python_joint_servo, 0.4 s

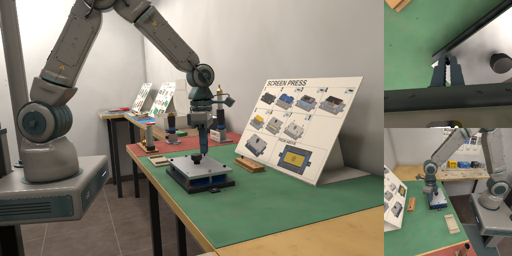R joints 7 24 17 115 -10 42 -149, 505 52 67, 0 0 -100, -27 -96 0, 7. Torso joints 444. Base. Camera 431 -882 283, 4 99 -16, 100 -5 -6
arm.servo_j([0.123, 0.422, 0.290, 2.003, -0.179, 0.735, -2.594])
arm.gripper.move(0.007)
torso.move(0.444)
base.move(0.000, 0.000, 0.000)

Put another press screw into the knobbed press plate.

arm.servo_j([0.120, 0.436, 0.287, 2.008, -0.186, 0.717, -2.588])
arm.gripper.move(0.000)
